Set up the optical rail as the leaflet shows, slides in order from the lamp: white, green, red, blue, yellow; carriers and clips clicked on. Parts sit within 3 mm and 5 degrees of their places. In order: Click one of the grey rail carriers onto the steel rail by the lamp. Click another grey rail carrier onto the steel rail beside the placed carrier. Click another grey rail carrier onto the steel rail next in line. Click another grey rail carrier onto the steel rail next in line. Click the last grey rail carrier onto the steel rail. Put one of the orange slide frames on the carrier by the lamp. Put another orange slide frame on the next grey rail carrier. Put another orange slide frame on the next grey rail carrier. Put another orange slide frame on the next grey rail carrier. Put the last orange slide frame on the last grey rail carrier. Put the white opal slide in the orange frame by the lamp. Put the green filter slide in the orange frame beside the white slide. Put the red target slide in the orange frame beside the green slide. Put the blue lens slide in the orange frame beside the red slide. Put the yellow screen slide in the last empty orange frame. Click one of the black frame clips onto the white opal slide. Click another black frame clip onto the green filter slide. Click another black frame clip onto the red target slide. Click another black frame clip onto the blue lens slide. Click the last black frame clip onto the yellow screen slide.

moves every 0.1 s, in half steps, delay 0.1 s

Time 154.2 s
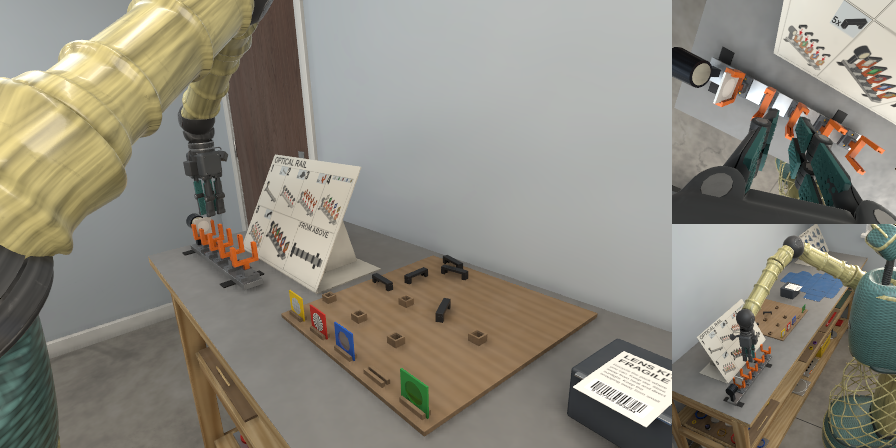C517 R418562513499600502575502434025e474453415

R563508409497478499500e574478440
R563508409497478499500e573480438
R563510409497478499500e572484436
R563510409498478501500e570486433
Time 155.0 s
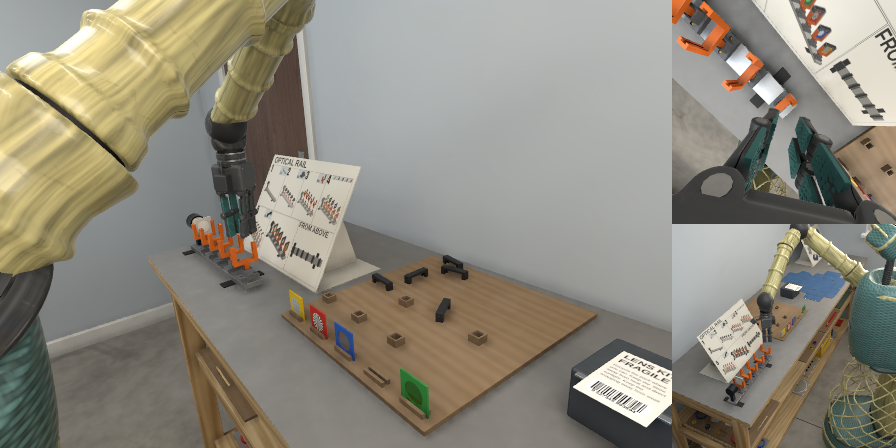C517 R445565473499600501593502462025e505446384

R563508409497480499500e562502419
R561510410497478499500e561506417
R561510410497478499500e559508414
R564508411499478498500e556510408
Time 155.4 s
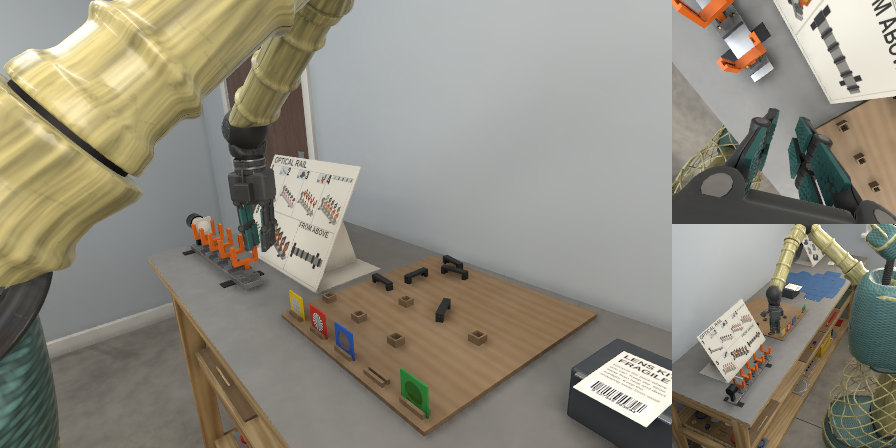C517 R459567453499600501597501478025e519447366

R563508409499478498500e555514402
R561508410497478499500e551520400
R562508412497478499500e548524394
R563510409497478499500e545528389
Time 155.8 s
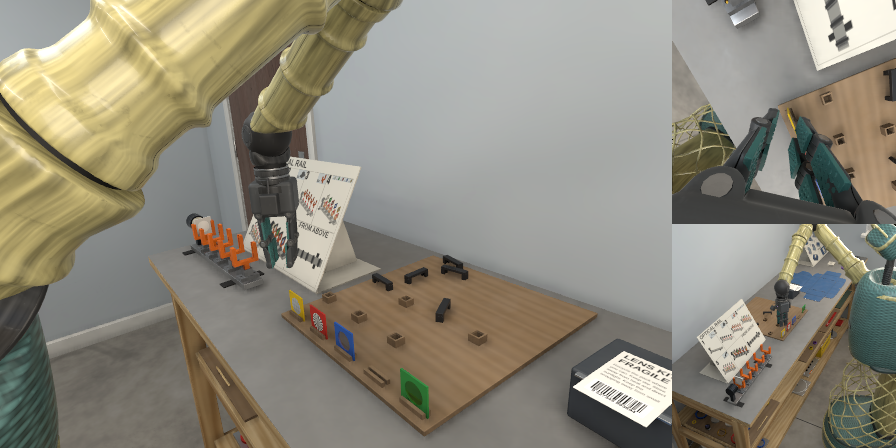C517 R473569433499600501600501494025e531452342

R561508410499480498500e540532385
R561508410499478498500e537540380
R561510410497478499500e534546377
R564510411497480499500e528556371
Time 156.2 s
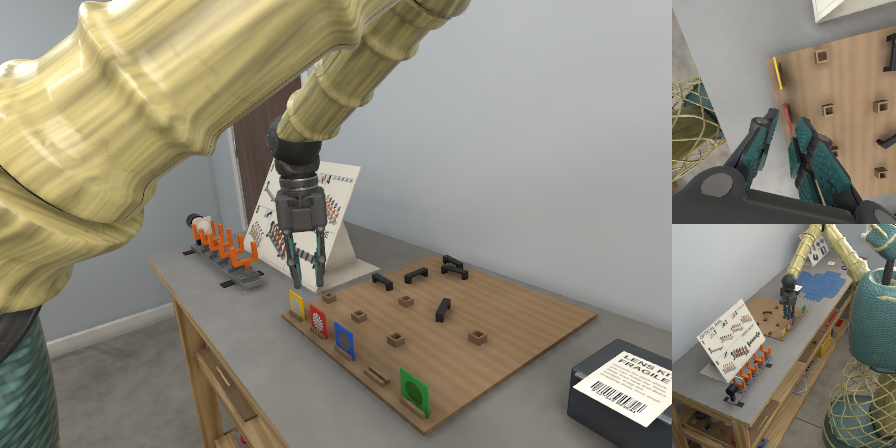C517 R487571413499600501599501511025e539461315

R564508411499478498500e521568364
R561508410499478498500e514580363
R556508420499482498500e508586376
R551508427496482498500e505598384
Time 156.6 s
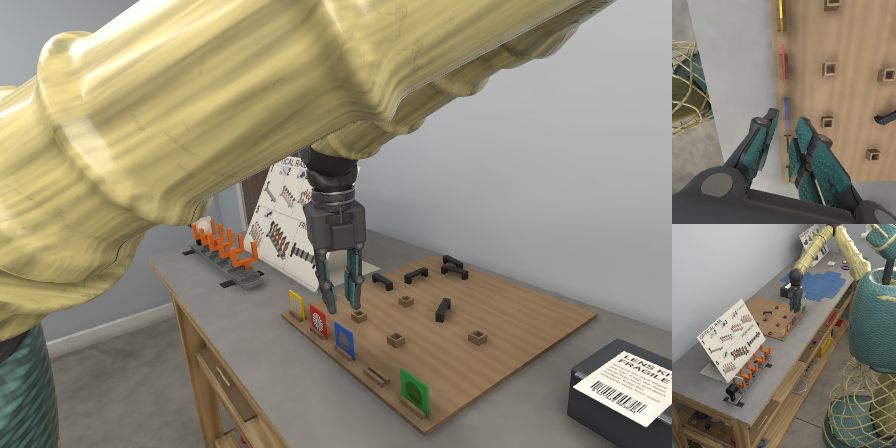C517 R501573394499600501596501527025e543479284

R545506438496484498500e499596402
R535506452496488498500e497582426
R526506465498492497500
R522506469499492498500
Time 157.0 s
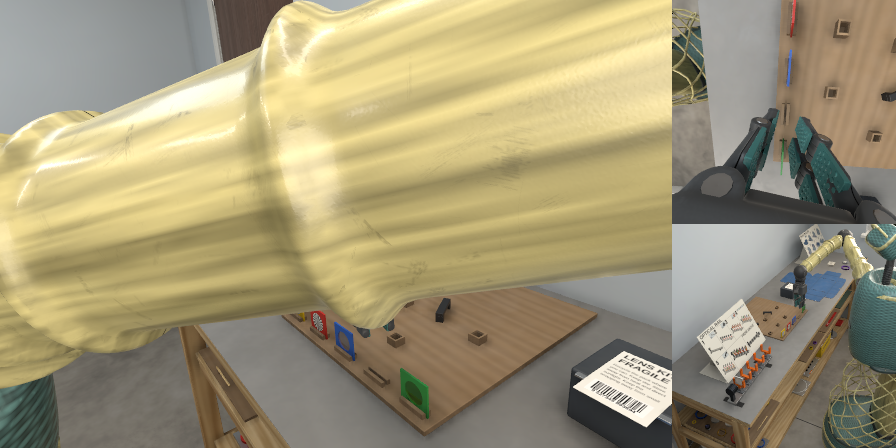C517 R509574381499600501593500537025e543501266

R523506468497492499500
R524506466497490499500
R524508466499486498500e481642463
R526512465499486498500e474614466
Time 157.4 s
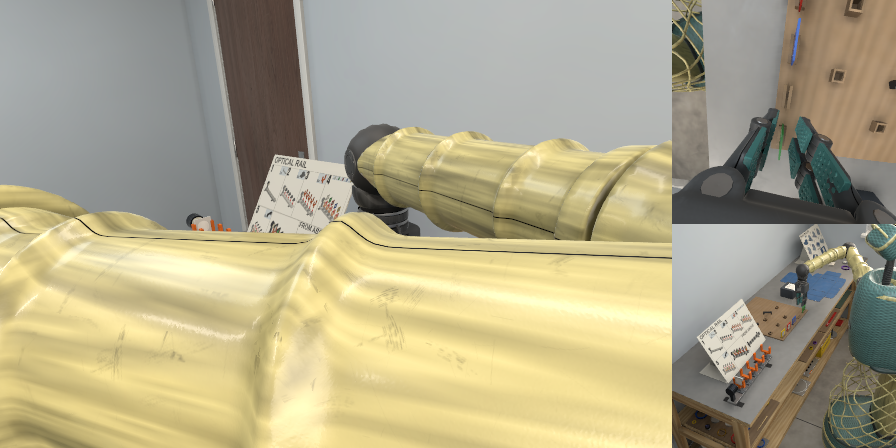C517 R514576375499600501590500544025e540531256

R522514467496488498500e476574474
R514512476496490498500e484540484
R507508489497492499500e493510488
R502504496
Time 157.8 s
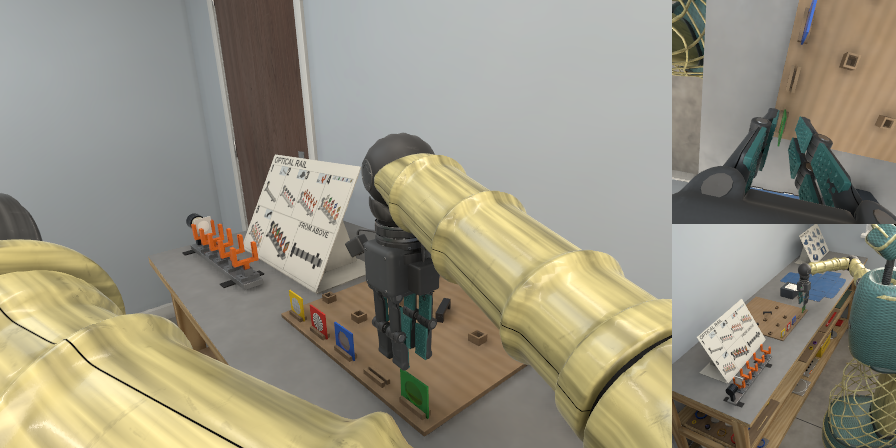C517 R518578369500600501586500552025e535543251

R502500499499500498500
hold
hold
hold
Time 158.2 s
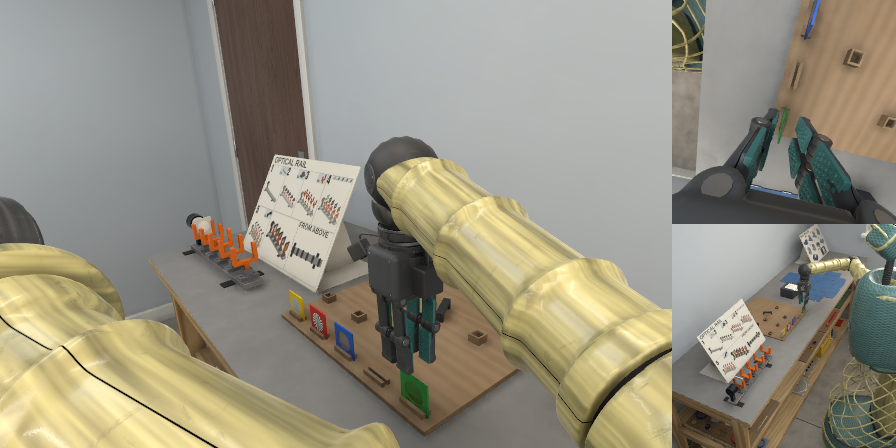C517 R519579368500600500585500552025e535543251

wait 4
R499498503
R498498504
hold
hold
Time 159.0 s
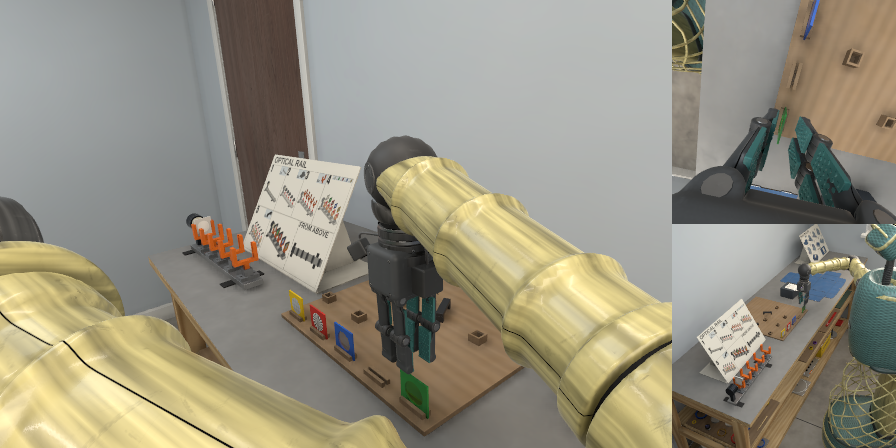C517 R518579369500600500585500552025e536542251

R500502500
R501510497500498500500
R500520496e493508492
R501530495500496500500e493494488
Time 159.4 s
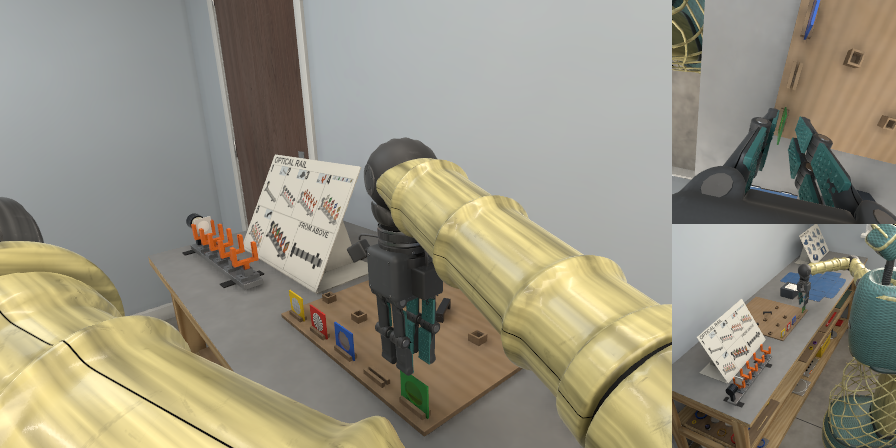C517 R519580368500600500585500553025e535543250

R502532496e495488487
R500526500500498500500e499486494
R498514501500498500500e501488497
R500506500
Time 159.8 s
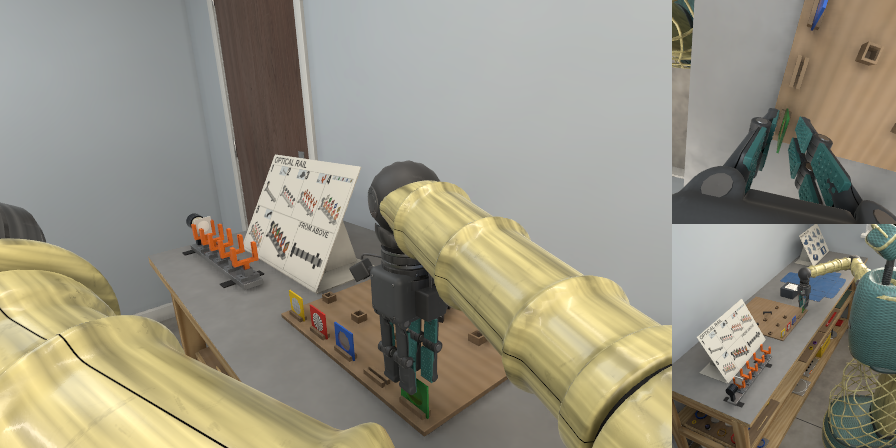C517 R519586368500600500584500555025e535540249

hold
R498498501
R498498501500500500475
hold
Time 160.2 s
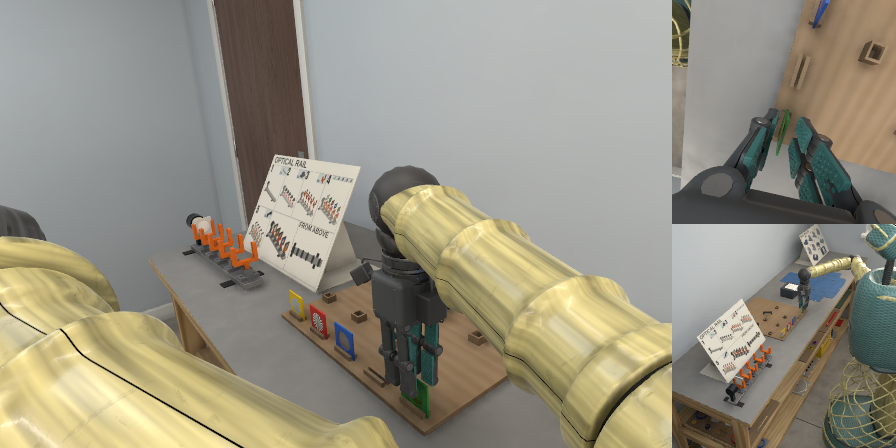C517 R519587368500600500584500555025e535540249

hold
hold
R498500501
hold
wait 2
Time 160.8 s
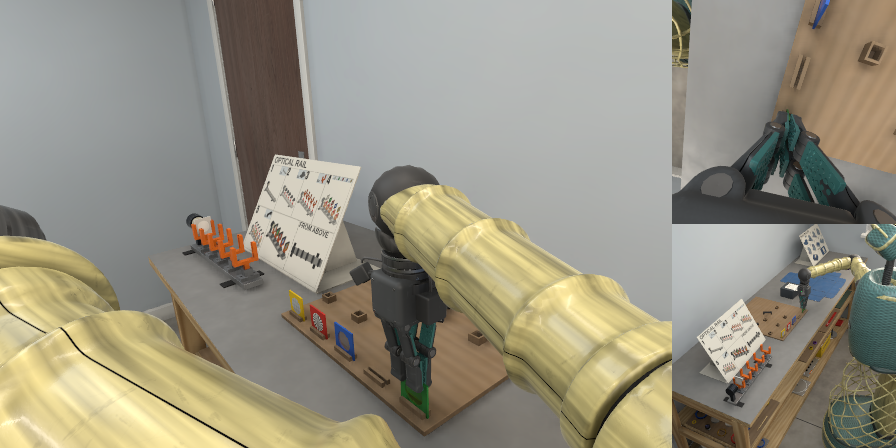C517 R519587368500600500584500555002e535540249

R500490500
R498476501
R497458502
R493446508
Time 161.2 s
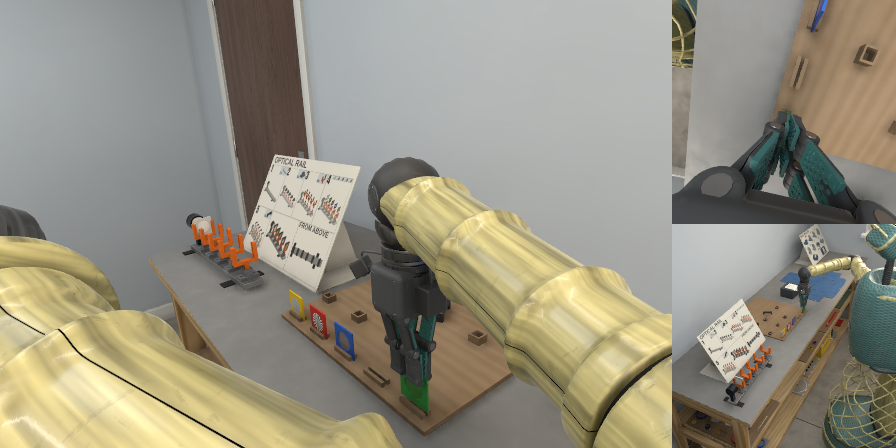C517 R519582368500600500584500555002e535539249

R478450531500506500500
R463460553500512500500
R456468564500514500500
R453476566500516500500
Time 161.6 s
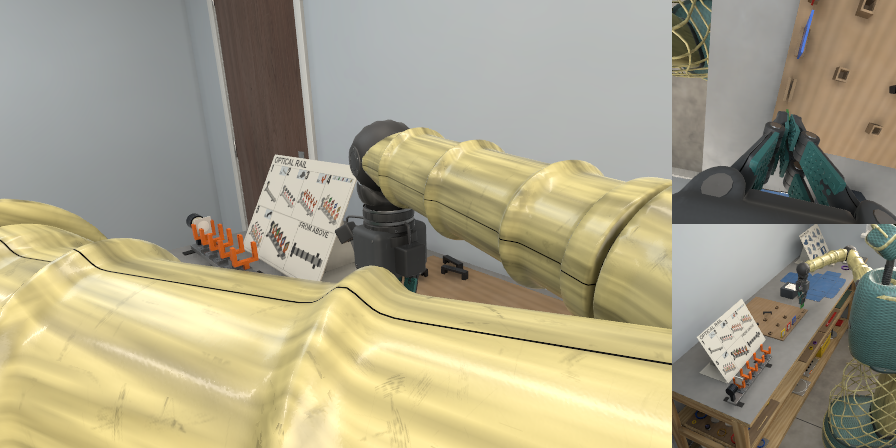C517 R512573378500600500587500549002e542516261

R451482567501518502500e523376593
R449486573501518502500e517390603
R449488575501520502500e509394610
R444488583501522502500e503400618
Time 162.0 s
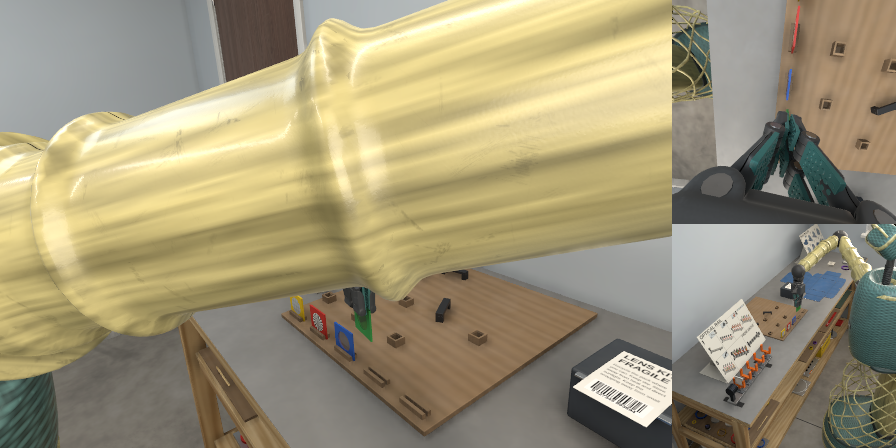C517 R502569393501600499593500536002e546488285

R438488586503522501500
R438488588503524501500
R439488590501524502500e482432625
R439488590501524502500e478444623
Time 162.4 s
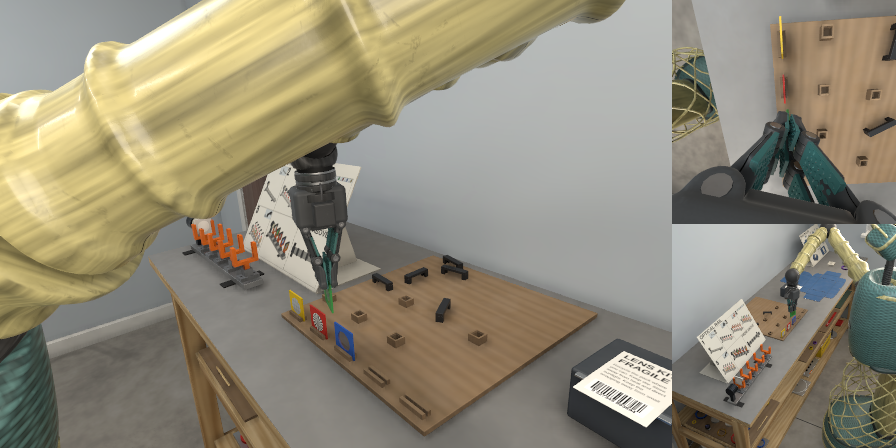C517 R488566412501600499598500519002e543469314

R437488591503524501500e472450620
R437488591503524501500e467456616
R438490588501524502500e462462611
R440490589501524502500e457468607
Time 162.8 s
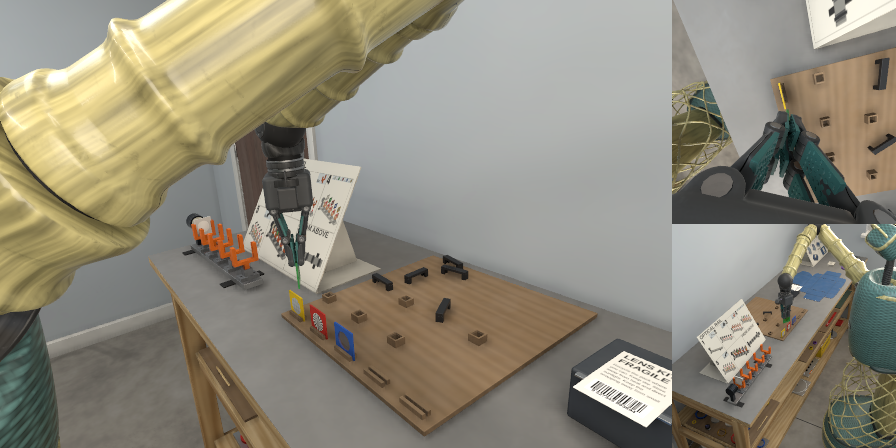C517 R475564432500600499600500501002e536459341

R440490589503524501500e454472602
R439488590503522501500e451476597
R437488591503524501500e447480597
R437488591501524502500e446484591
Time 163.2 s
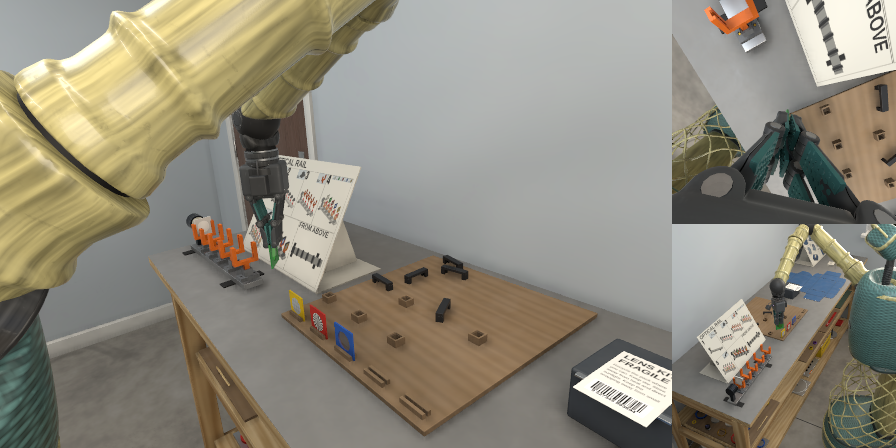C517 R461561452500600500599500483002e524453363

R439488590501524502500e442488588
R440490589503524501500e442492584
R439488590502524499500e439494583
R439488590502524499500e437498580
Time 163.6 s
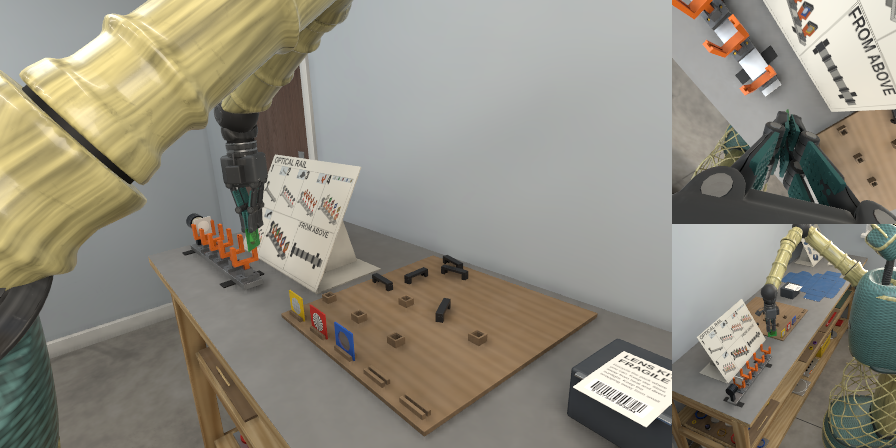C517 R448559471500600499594500466002e511451383

R437490591503524501500e433500577
R439490590503524501500e433502573
R440488589503524501500e432506571
R439488590500522500500e428510568
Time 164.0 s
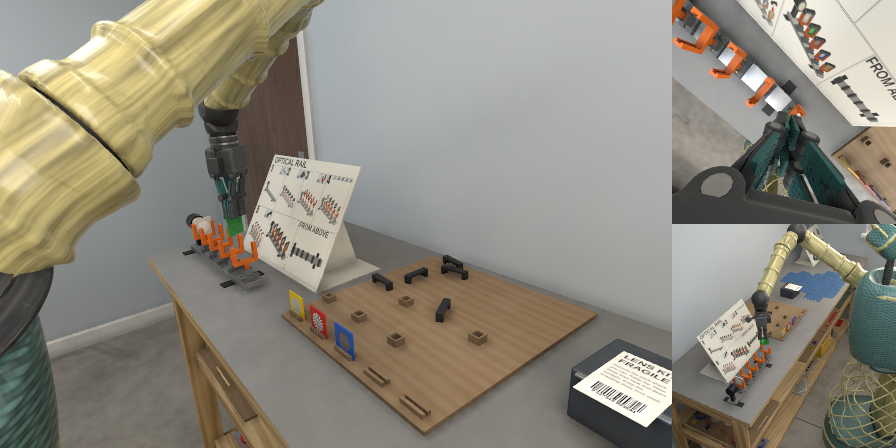C517 R434556491500600500586500449002e496452399

R439488590500522500500e427514567
R439490590503524501500e425518563
R442494588503524501500e424520561
R444498587502524499500e423526560
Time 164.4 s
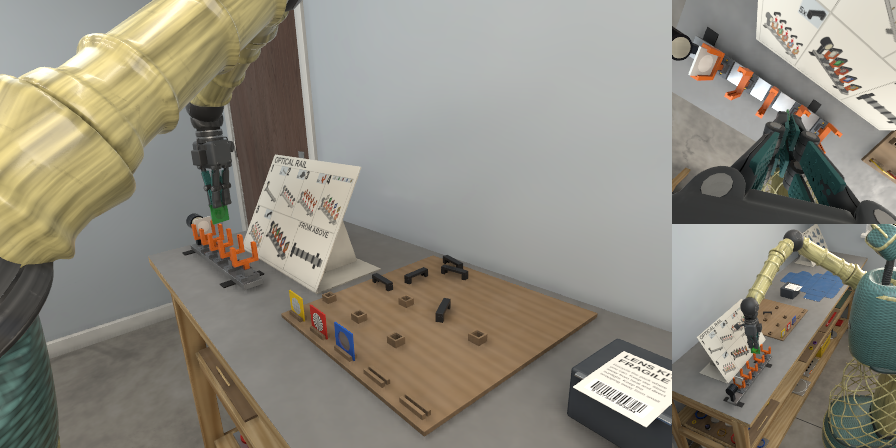C517 R421554511499600499576500435002e479456414

R445504584502524499500e424530557
R452514569502524499500e434530547
R467518551504524500500e451526535
R483520530503518501500
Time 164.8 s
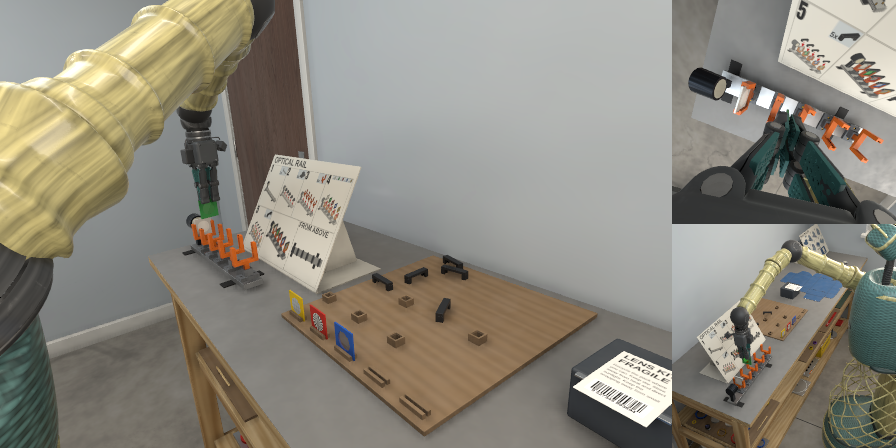C517 R410556526500600500563500422002e465462425

R494518513502512499500
R499512505502508499500
R498506501
hold
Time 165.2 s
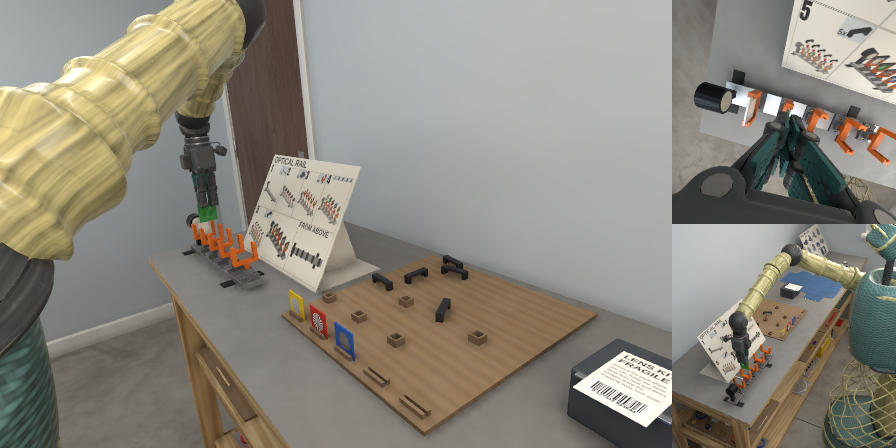C517 R409559528500600501558501418002e462464426

R502502499
hold
hold
hold
hold
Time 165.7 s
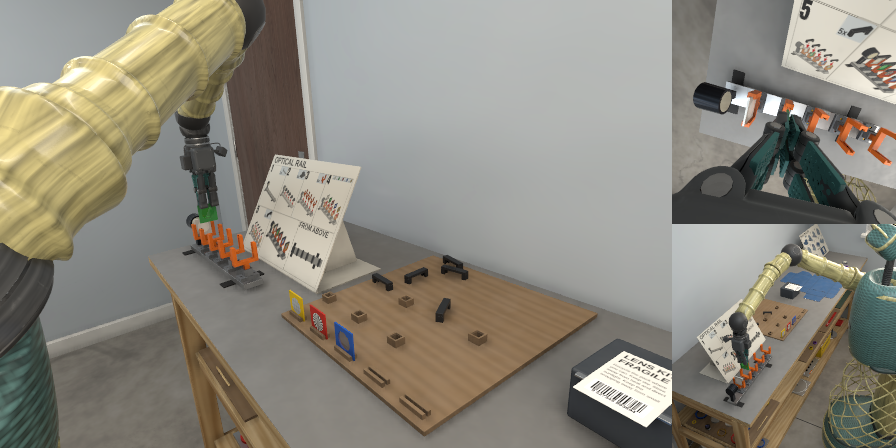C517 R409559528500600501558501418002e462464427

hold
R501500497
hold
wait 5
R503506501495500507500
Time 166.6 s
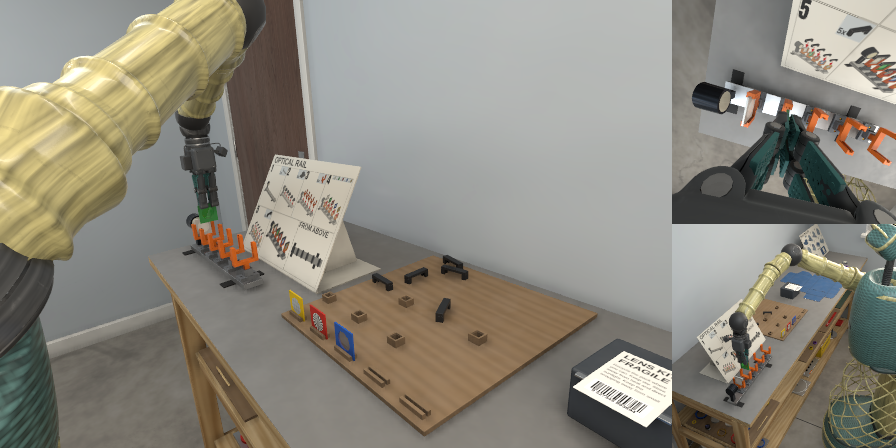C517 R409559528500600501558501418002e462464426

R506510503490500515500
R510514506488500519500
R507514505489500518500
R504512502494500510500
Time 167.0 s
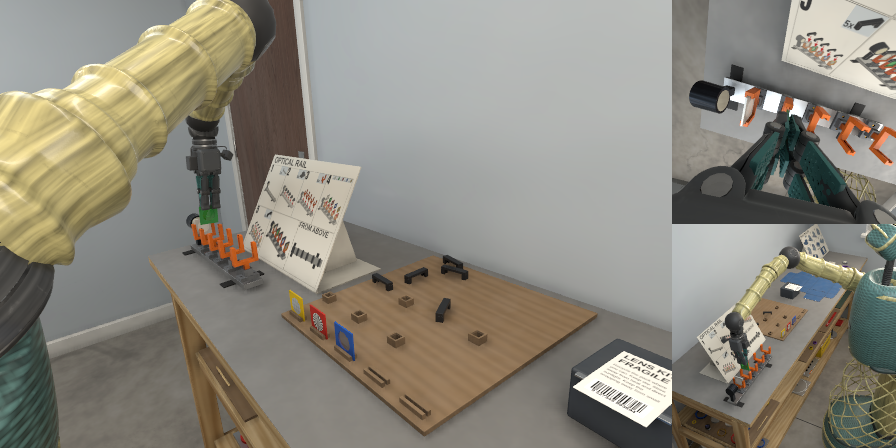C517 R411562529489599494558501418002e468472428

R500508500
R500506500
R501502502
R500502500505500493500
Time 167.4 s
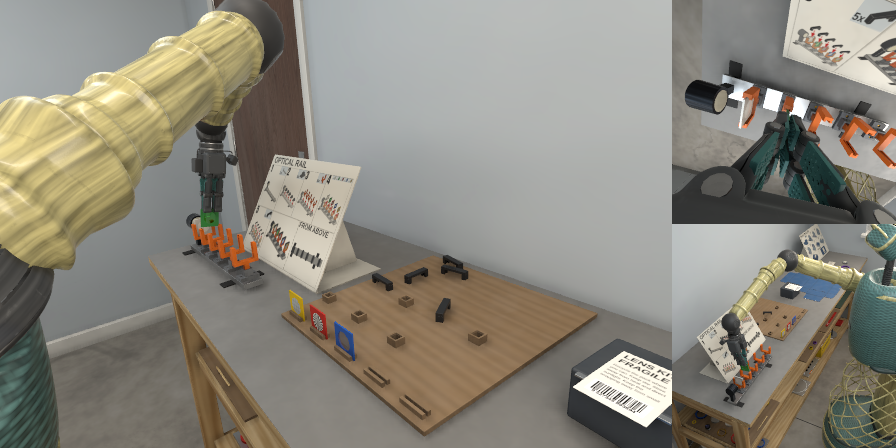C517 R411563529486599492558501418002e468473429

R495502496510500485500e487474494
R489502493512500484500
R492502493512500484500
R495504496
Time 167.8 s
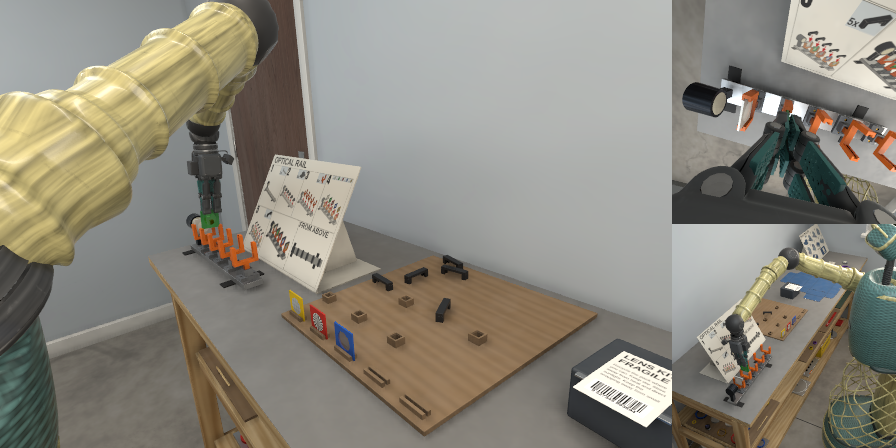C517 R410564528496600499558502418002e464467428

R496506498
hold
hold
R500498500
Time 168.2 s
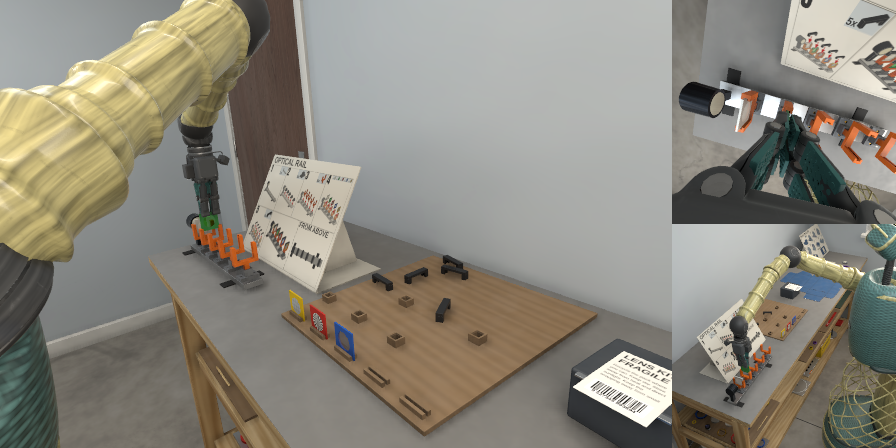C517 R409565528499600501558501418002e464467428

hold
R500502500
R500512500
R499524498
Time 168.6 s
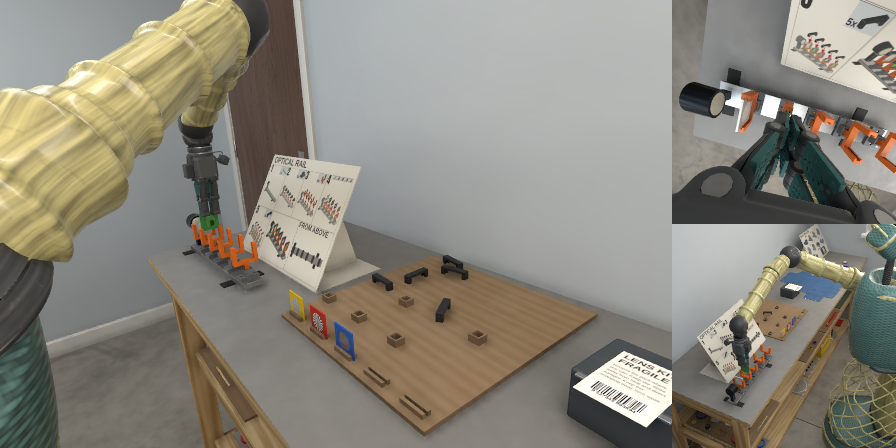C517 R409565528499600501558501418002e463467428

R499528498
R500526500
R500522500502500499500
R499516498
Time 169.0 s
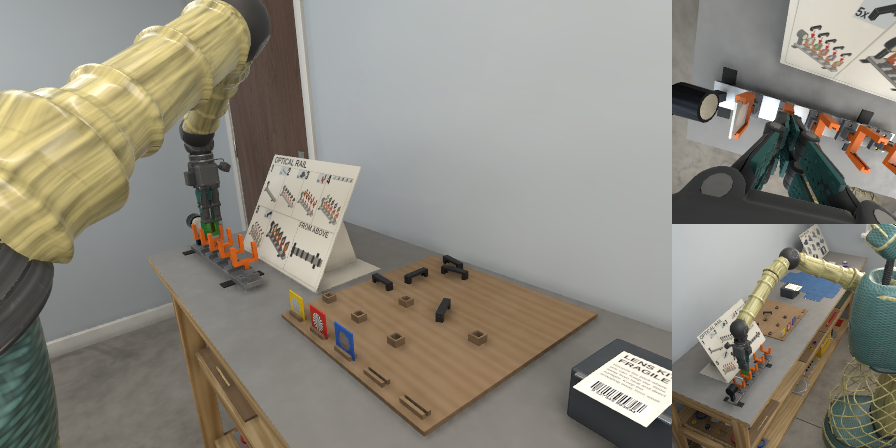C517 R409571528499600501558501418002e463469429

R499508498
hold
hold
R500502500
R500500500498500501514
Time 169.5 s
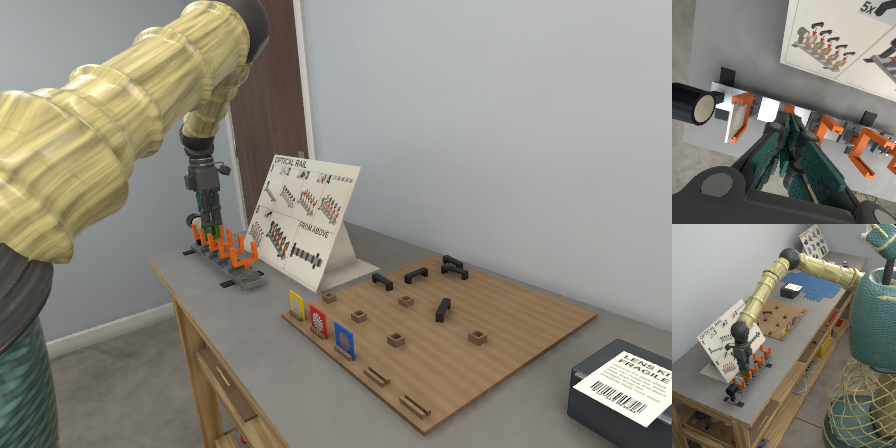C517 R409572528499600501558502418002e463469429

R500498500
hold
hold
hold
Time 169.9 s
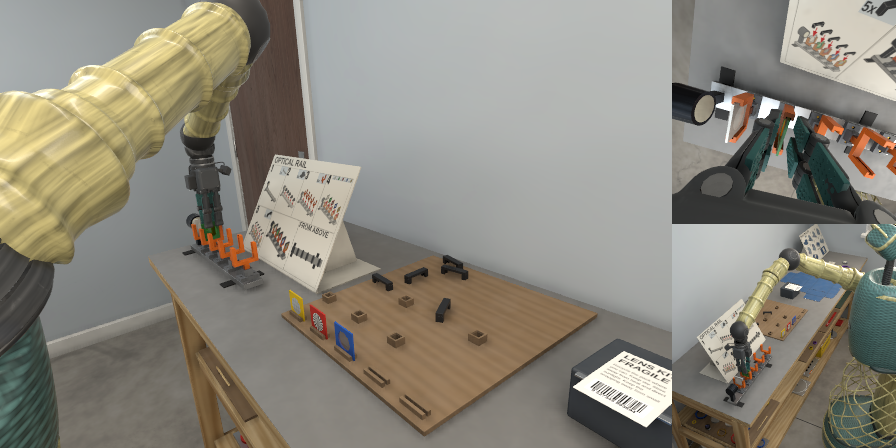C517 R409572528499600501558501418020e463469429

hold
R499482498e504494495
R503462494500498500505e509482488
R517454474502490499500e526466474
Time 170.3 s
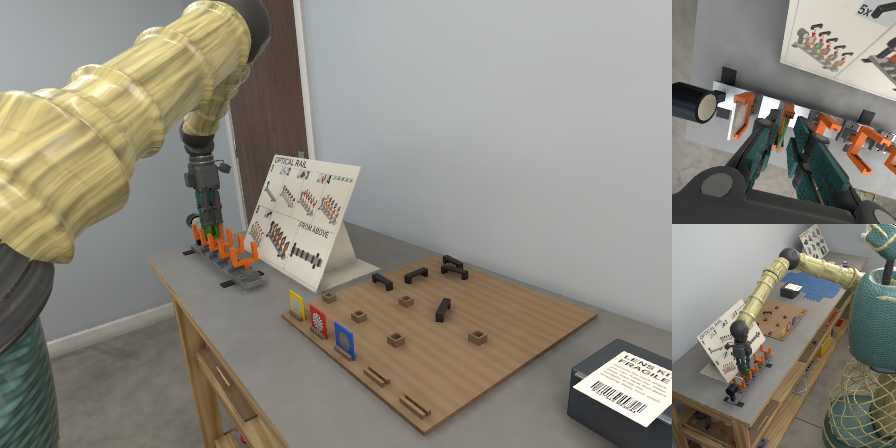C517 R410568527499600501558501419023e464467428

R532460452500480500500e547462462
R548472431500474500500e566462451
R557488419500470500500e578468444
R561498413498466501500e582476442
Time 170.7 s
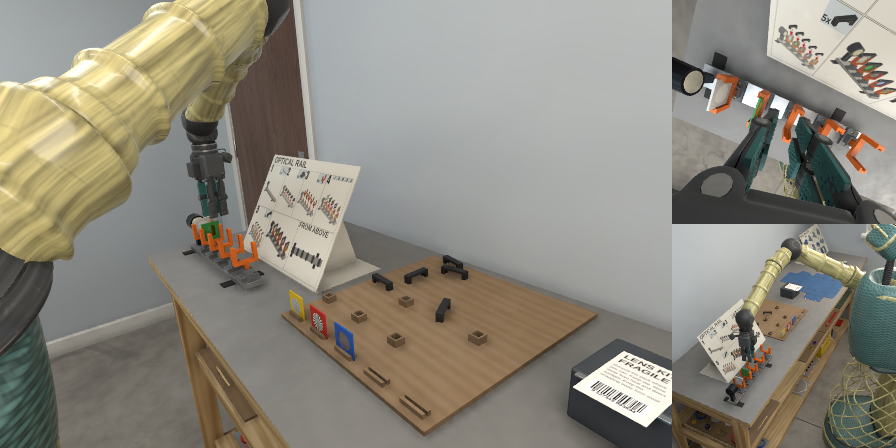C517 R419562513499600502572502431025e477459417

R562506412497466499500e581482440
R562510412497466499500e578488439
R561514410498466501500e577492438
R561514410498466501500e575496434
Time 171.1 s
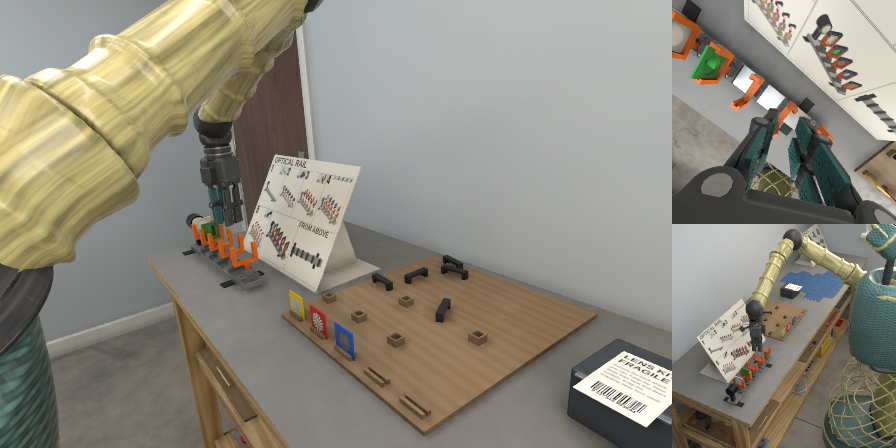C517 R433564494499600501588502452025e495455403

R561512413497468499500e571498434
R561514413497468499500e570502433
R561514413497466499500e570504428
R562514412499466498500e568508425
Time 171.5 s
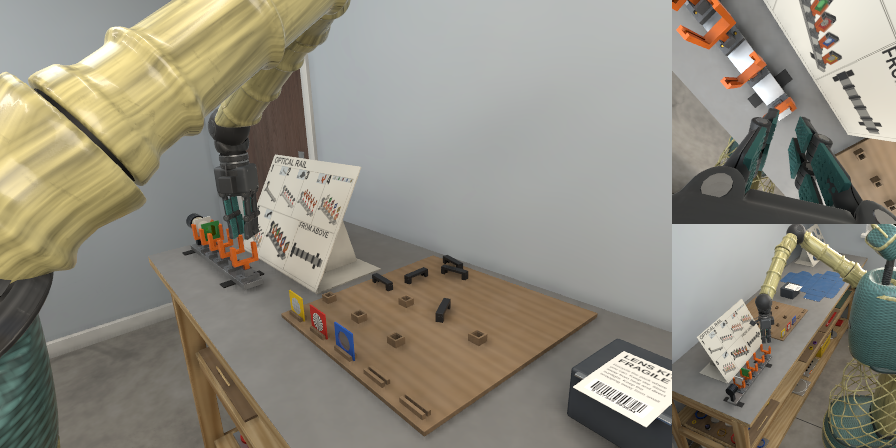C517 R446567475499600501597501475025e511455388

R562514412499468498500e566510421
R560514411498468501500e562512419
R561512413498466501500e559514414
R561512413499466498500e556518413
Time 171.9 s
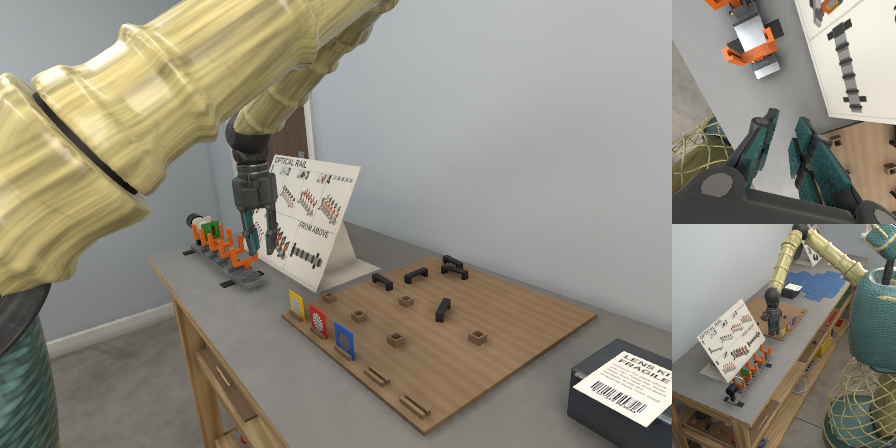C517 R460570455499600501600501500025e525458369

R561514413499466498500e554522409
R561514413497468499500e551522404
R561514413497468499500e548528402
R556516417499468498500e543530402
